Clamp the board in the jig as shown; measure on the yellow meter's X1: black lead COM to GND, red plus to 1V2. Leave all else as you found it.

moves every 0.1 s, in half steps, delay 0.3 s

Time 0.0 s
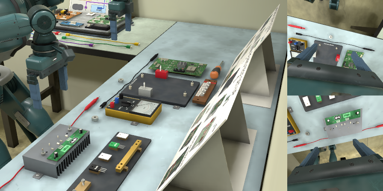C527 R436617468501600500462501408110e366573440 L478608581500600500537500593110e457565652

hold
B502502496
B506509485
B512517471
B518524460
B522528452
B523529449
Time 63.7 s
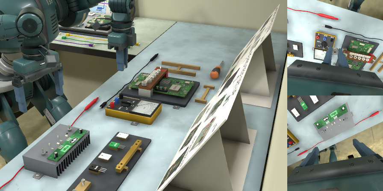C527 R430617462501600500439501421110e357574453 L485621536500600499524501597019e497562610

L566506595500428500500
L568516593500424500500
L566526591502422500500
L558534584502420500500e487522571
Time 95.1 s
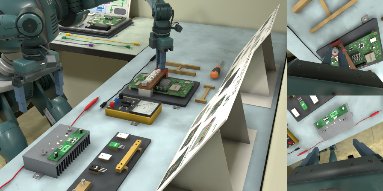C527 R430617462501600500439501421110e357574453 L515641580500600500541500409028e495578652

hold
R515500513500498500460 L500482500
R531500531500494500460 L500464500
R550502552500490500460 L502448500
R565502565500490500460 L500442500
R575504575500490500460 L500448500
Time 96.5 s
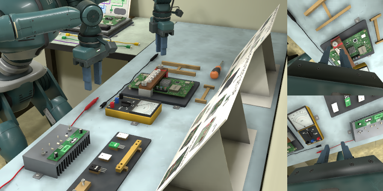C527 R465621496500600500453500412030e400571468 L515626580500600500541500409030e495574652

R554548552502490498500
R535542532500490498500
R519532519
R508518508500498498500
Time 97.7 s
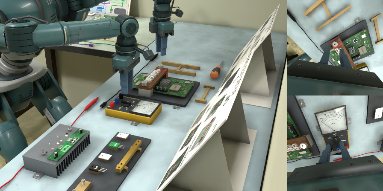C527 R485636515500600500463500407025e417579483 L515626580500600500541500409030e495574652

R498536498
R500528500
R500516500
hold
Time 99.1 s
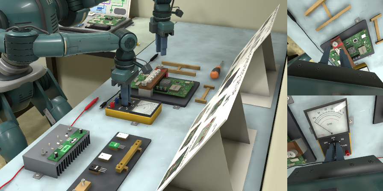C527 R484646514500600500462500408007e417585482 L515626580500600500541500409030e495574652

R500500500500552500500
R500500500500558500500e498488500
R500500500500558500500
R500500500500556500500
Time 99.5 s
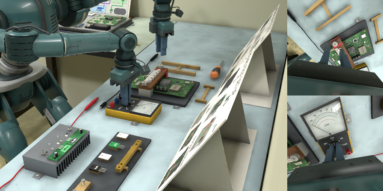C527 R484646514500600500442500419007e417584482 L515626580500600500541500409030e495574652

R500500500500556500500
R500500500500558500500
R500500500500558500500
R500500500500558500500
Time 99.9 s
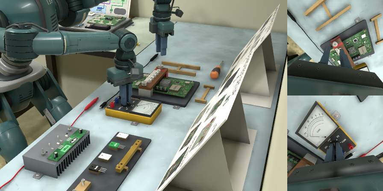C527 R484646514500600500413500450007e417583482 L515626580500600500541500409030e495574652

R500500500500544500500
R500500500500520500500
hold
hold
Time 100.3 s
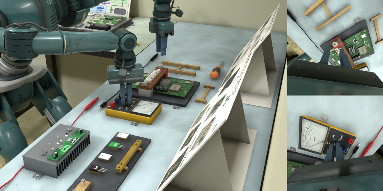C527 R484646514500600500401500488007e417582482 L515626580500600500541500409030e495574652

R500500500500500500515
hold
hold
hold
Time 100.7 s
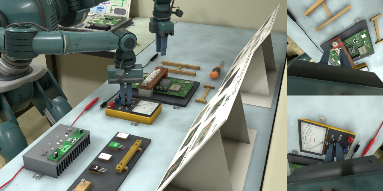C527 R484646514500600500400500490012e417582482 L515626580500600500541500409030e495574652

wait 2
R500478500500500500508
R500454502496502500500
R493432512486512499500
R479428529474524499500
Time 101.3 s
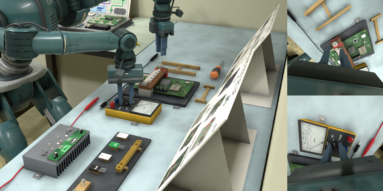C527 R484646514500600500400500490024e416582482 L515626580500600500541500409030e495574652

R462442554460536502500
R445472574452544506500
R439514565452544508500 L500500502
R444546539458540510500
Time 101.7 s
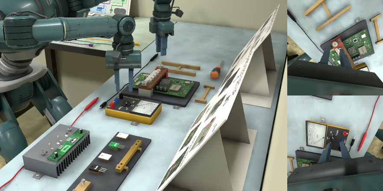C527 R481631519500599487400500503030e419570488 L515626580500600500541500409030e495574652

R458552512470528509500
R476538497482516505500
R490520494492508502500
hold
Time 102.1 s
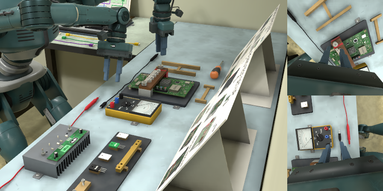C527 R469636530485589457406500533030e426570503 L515626580500600500541500409030e495574652

hold
hold
hold
R500502498500500500492
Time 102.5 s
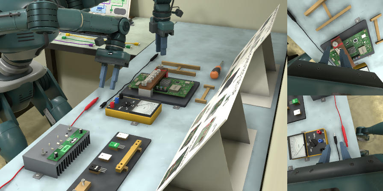C527 R467640530481586453407500538030e427571504 L515626580500600500541500409030e495574652

R498506496
R496510496
R496510494
R498510494
R498510496
R498510496502502500500
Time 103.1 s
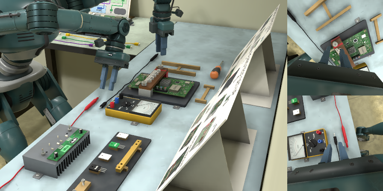C527 R466641529481586453407500538022e427572503 L515626580500600500541500409030e495574652

R498510494
R498510494500500500500
R498510494
R498510494
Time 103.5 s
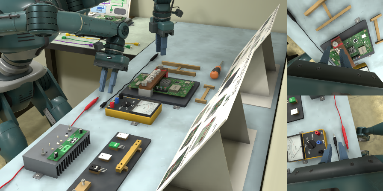C527 R466643528481587454408500539022e426573502 L515626580500600500541500409030e495574652

R498510494
R498510496
R498510496
R498508494
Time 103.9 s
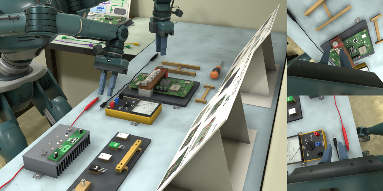C527 R465645526481587454408500538022e426574501 L515626580500600500541500409030e495574652

R498508494
R498510496
R498510496
R498510494
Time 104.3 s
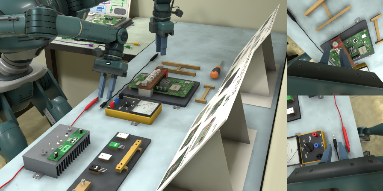C527 R465647525481587454408500538022e426575500 L515626580500600500541500409030e495574652

R498510494
R498510494
R498510494
R498510494
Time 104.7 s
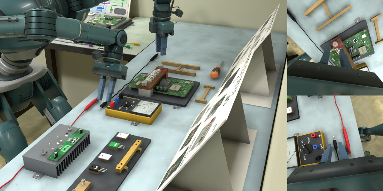C527 R464650524481587454408500538022e426576500 L515626580500600500541500409030e495574652

R498510494
R498510496
R498510496
R498510494
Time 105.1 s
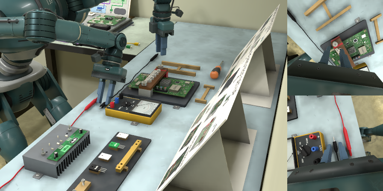C527 R464652523481587454408500538022e426577499 L515626580500600500541500409030e495574652

R500500500
hold
hold
hold
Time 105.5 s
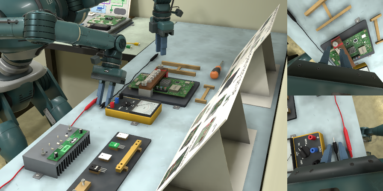C527 R463653523481587454408500538022e426577498 L515626580500600500541500409030e495574652

hold
hold
R500500500500500500478
hold
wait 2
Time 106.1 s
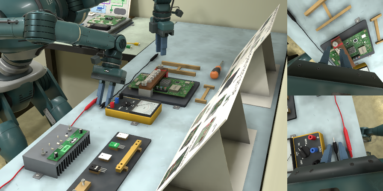C527 R464653523481587454408500538022e426577498 L515626580500600500541500409030e495574652

R500492500
R500472500
R496452504506502498500
R491438512520508491500
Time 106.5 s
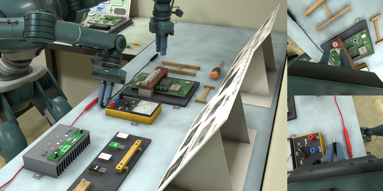C527 R463653523481587454408500538011e426577498 L515626580500600500541500409030e495574652

R487434519533514485500
R487434525547518478500
R489440527555520472500
R495448524557522469500
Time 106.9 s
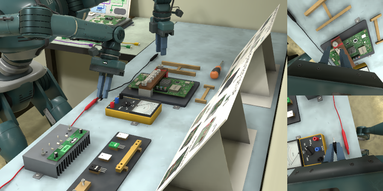C527 R462642525484592463409501542011e420570491 L515626580500600500541500409030e495574652

R505460522557522467500
R515472517554522464500
R523482511552522462500
R530492503552522460500
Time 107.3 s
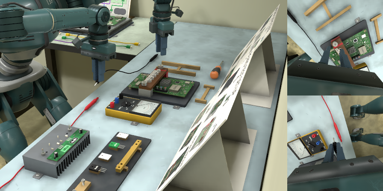C527 R461629530503600503417501555011e405571473 L515626580500600500541500409030e494574652

R538502496550520458500
R548510490548520454500e430574463 Le500500500
R553518484544520454500
R553522480538520458500
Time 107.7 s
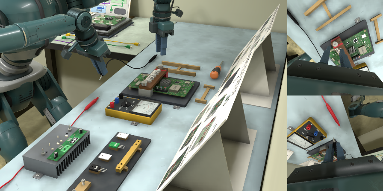C527 R466626531535586537427500568011e390584460 L515626580500600500541500409030e495574652

R545524480529516467500
R525526487515508479500
R510524494506504492500
R504514498
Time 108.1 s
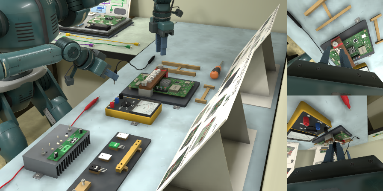C527 R477630527564556552437499578011e379599457 L515626580500600500541500409030e495574652

R500506500
hold
hold
hold
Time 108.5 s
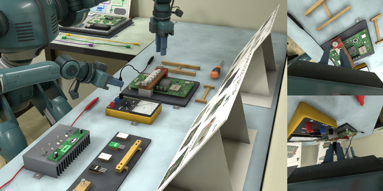C527 R479634526569550552440500580011e378603457 L515626580500600500541500409030e495574652

hold
R502504496
R502508494
R502510496
R500510498
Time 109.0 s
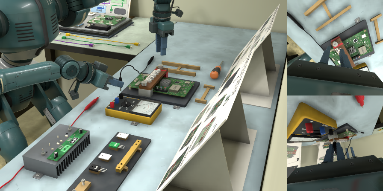C527 R479634526569550552440500580011e378603457 L515626580500600500541500409030e495574652

R500512498
R500512498
R500510500
R500510500
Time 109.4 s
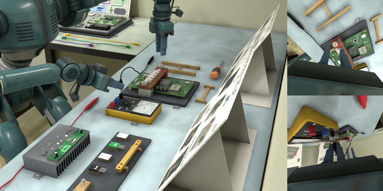C527 R479636525569550552440500580011e378604457 L515626580500600500541500409030e495574652

R500514500
R500516500
R500518500
R500516500
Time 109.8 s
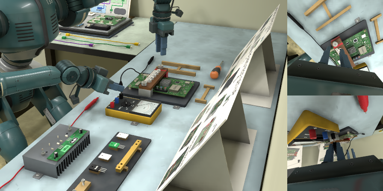C527 R479638525569549552440500580011e378605457 L515626580500600500541500409030e495574652

R500520500
R500524500
R500526500
R500526500
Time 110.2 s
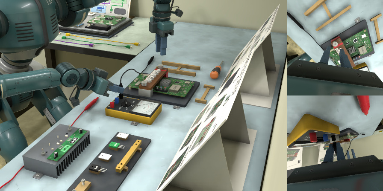C527 R479639525570549553440500580011e377606458 L515626580500600500541500409030e495574652

hold
hold
R500510500500500502517
R500502500500500500500
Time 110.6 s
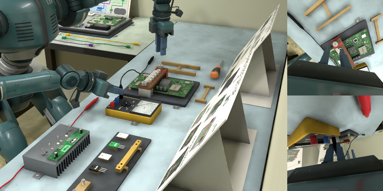C527 R479640525570548553440501580011e377607458 L515626580500600500541500409030e495574652

R500498502
Re502490498
hold
hold
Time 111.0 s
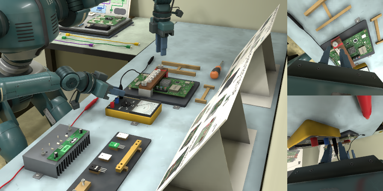C527 R479641525570548553440501580028e377607458 L515626580500600500541500409030e495574652

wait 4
R498498498
R485490489
R471478477
R461462470
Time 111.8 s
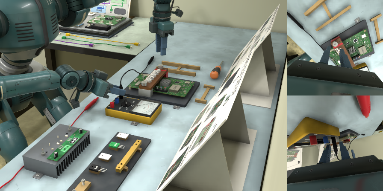C527 R479640525570548553440501580028e377606457 L515626580500600500541500409030e495574652

R461450470
R471452479
R485464489
R496480496
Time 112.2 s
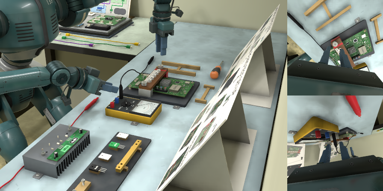C527 R472633519570548553440501580028e368601454 L515626580500600500541500409030e495574652

hold
hold
R500500500
L500498500500498500500
